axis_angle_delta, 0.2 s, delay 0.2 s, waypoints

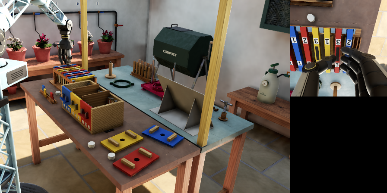R 909 81 187, 0 -1 -100, 61 79 0, 12, tips 0 -19 176, 30 17 178, 0 17 178, -30 17 178. Base. Camera -967 -970 832, 90 20 -40, 25 -97 7

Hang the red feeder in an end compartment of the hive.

position: 0.0 -0.1 -2.0; rotation: 0.96 -0.25 0.14 0.6; gripper: 1.2; thumb: 0.0 0.0 0.0; index: 0.0 0.0 0.0; middle: 0.0 0.0 0.0; ring: 0.0 0.0 0.0
base: 0.0 0.0 0.0
